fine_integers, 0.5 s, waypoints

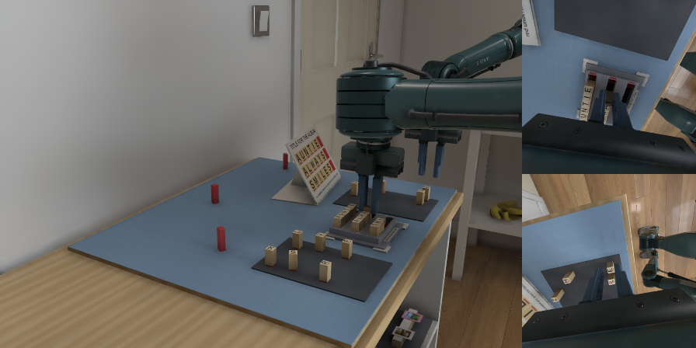R 383 -232 879, 0 0 -100, -100 0 0, 21. L 446 -22 855, 0 1 -100, -100 -1 0, 13. Base. Camera 152 860 1222, 50 -81 -31, -85 -52 -1
38273,-23183,87920,-22231,22198,68,2080,44629,-2188,85451,-22338,22012,58,1280,0,0,0

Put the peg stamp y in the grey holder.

38345,-23075,87911,-22240,22198,-50,2080,44616,-1805,84574,-22354,22040,-39,2280,11,40,-1
